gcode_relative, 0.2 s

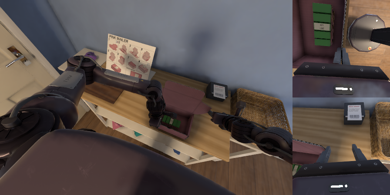R 528 -206 152, 69 15 -71, 21 -98 0, 65. L 371 65 63, 0 -17 -98, -100 0 0, 3. Base. Camera 121 29 700, 51 24 -82, 42 -91 0

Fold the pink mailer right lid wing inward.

T1 G91 G1 X-13.4 Y3.0 Z0.2 A0.0 B0.0 C0.4 S65.5
T2 G91 G1 X0.0 Y0.0 Z0.0 A0.0 B0.0 C0.0 S0.1
